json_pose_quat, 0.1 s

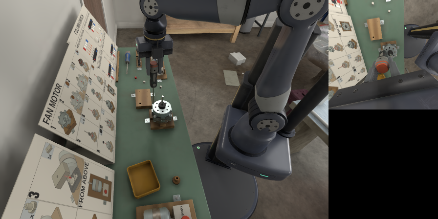R 94 -420 256, -1 -2 -100, -61 79 -1, 31. Base. Camera 592 -210 652, -63 -20 -75, -36 93 5
{"arm": {"position": [0.094, -0.420, 0.256], "rotation": [0.006, 0.324, -0.946, 0.006], "gripper": 0.031}, "base": [0.000, 0.000, 0.000]}

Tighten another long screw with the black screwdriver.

{"arm": {"position": [0.096, -0.421, 0.243], "rotation": [-0.002, 0.176, -0.984, 0.002], "gripper": 0.021}}
